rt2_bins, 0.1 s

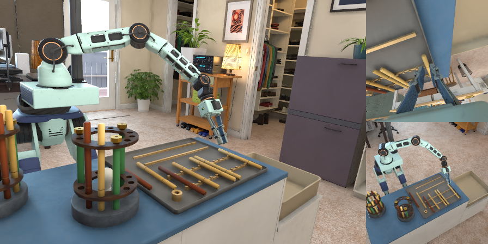R 539 531 774, 58 -2 -82, 4 100 0, 18. Base. Camera 1232 -363 1131, -71 66 -25, 67 74 7

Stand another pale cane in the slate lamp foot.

0 128 128 123 128 128 128 217 128 128 128
